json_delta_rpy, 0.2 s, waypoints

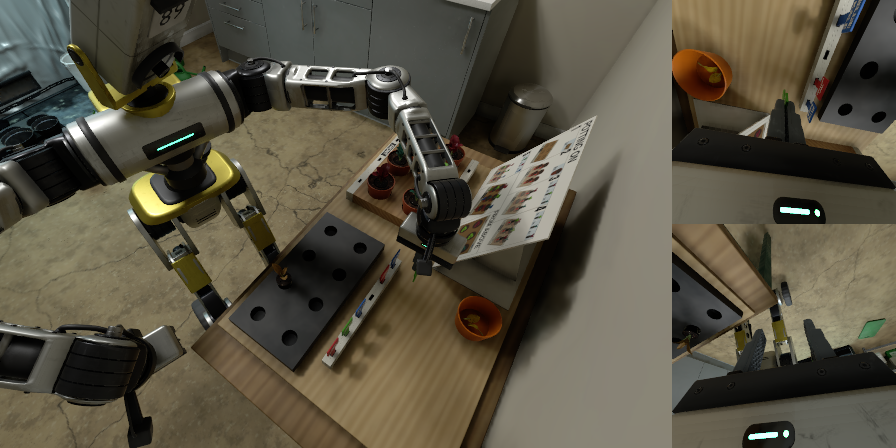R 403 -220 174, -34 2 -94, -6 -100 0, 54. L 553 262 145, 0 -1 -100, -96 -26 0, 2. Base. Camera 702 -84 748, -46 38 -81, 64 77 0

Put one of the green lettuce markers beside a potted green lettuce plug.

{"right": {"position": {"x": -0.1, "y": 0.0, "z": 0.1}}, "left": {"position": {"x": -0.4, "y": 55.1, "z": 2.0}, "rotation": {"roll": 0.5, "pitch": 0.2, "yaw": -0.5}, "grip": 0.00}, "base": {"forward": -0.1, "left": 0.0, "turn_left": 0.0}}
